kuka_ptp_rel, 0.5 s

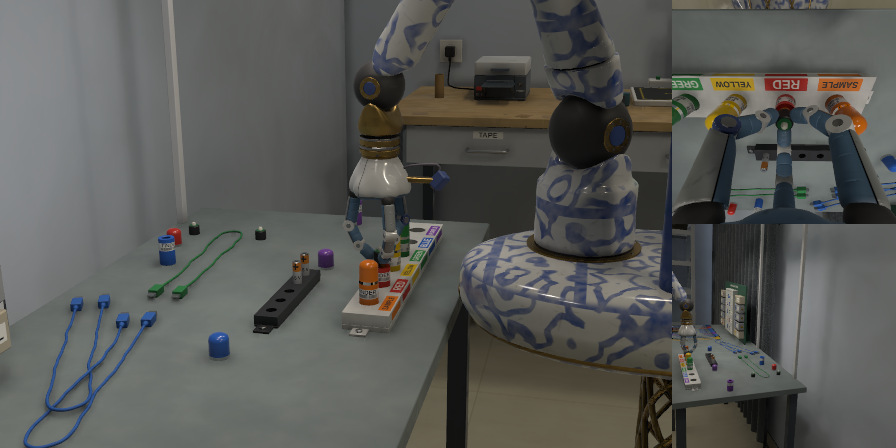R joints -43 14 -40 139 16 31 -70, 355 28 78, 0 -1 -100, 50 87 -1, 16, tips 0 -15 145, 14 8 145, -13 8 146. Torso joints 508. Base. Camera 61 1266 489, 27 -92 -28, -96 -28 -2

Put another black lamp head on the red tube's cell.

PTP_REL {A1 0.96, A2 0.93, A3 0.84, A4 0.24, A5 1.34, A6 -0.95, A7 -1.33}
GRIP(20.2)
SET_thumb({thumb_x 0.0, thumb_y -11.7, thumb_z 4.6})
SET_index({index_x 14.6, index_y 7.7, index_z 6.8})
SET_middle({middle_x -13.9, middle_y 7.9, middle_z 6.8})
